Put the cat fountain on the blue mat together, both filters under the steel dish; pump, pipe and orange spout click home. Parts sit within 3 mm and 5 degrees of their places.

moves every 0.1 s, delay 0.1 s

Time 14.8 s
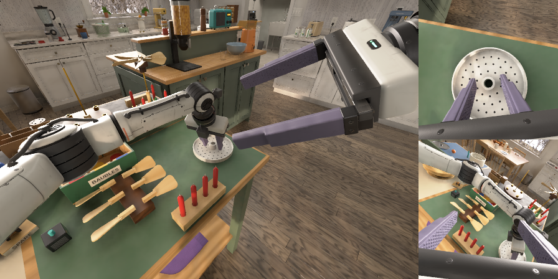C538 R511530314418549529519476595128e602562278 L502606380516591538592500461039e435548306 E505538

L500500499500500500471
hold
L500500500
hold
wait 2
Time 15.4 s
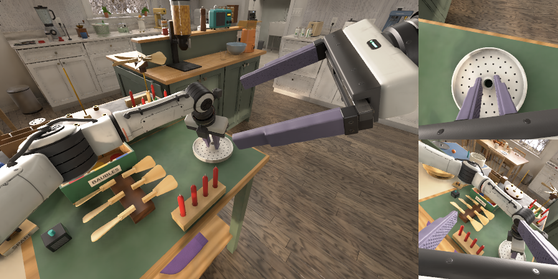C538 R511530314418549529519476595128e602562278 L502606380516591538592500461024e435548306 E505538

hold
L500493500
L498484498
L491473489e482486500
L483467478
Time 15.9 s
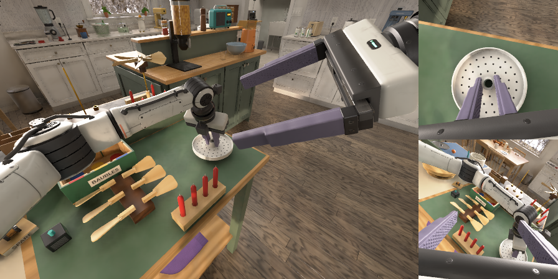C538 R511530314417549529519476595128e602562278 L502601379516591538592500461024e434547306 E505538

L477464472
L475464470
L474465468
L473466466
